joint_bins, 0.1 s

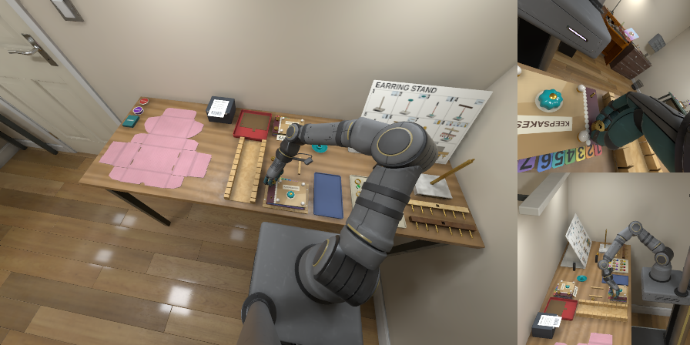R joints 25 53 50 105 -8 58 -115, 358 168 43, 0 -1 -100, -76 65 0, 15, tips 12 26 104, 18 54 105, 3 52 105. Torso joints 553. Base. Head 9 60. Camera 6 170 708, 50 8 -86, 16 -99 0

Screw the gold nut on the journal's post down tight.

126 130 127 125 126 132 127 0 127 125 130 128 130 129 128 129 129 128 128 128 128 128 128
